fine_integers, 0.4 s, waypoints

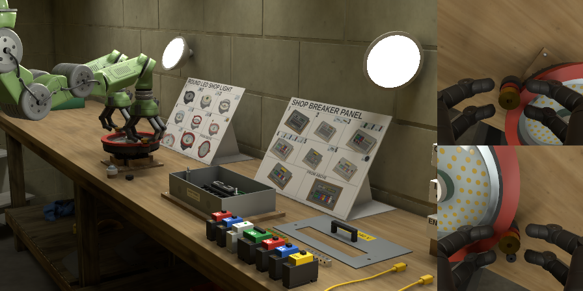R 601 34 101, 0 0 -100, 59 -81 0, 36, tips 18 -26 130, 18 26 131, -18 25 131, -18 -26 131. L 603 266 100, 0 0 -100, 52 -85 0, 36, tips 18 26 131, 18 -26 131, -18 -26 130, -18 26 131. Base. Camera -240 -1791 544, 51 83 -22, 85 -53 0
60108,3397,10126,29834,9737,-61,3585,1848,-2604,13039,1842,2582,13058,-1843,2519,13072,-1842,-2586,13071,60308,26642,10006,30243,8465,-50,3570,1836,2564,13063,1842,-2606,13092,-1842,-2599,13049,-1842,2562,13075,0,0,0

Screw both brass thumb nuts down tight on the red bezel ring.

60187,3200,10104,22872,21477,-37,3563,1848,-2587,13078,1842,2554,13048,-1842,2546,13082,-1842,-2558,13060,60310,26526,10076,23760,20505,-73,3549,1836,2629,13130,1842,-2675,13042,-1842,-2642,13066,-1842,2487,13072,2,-8,-3
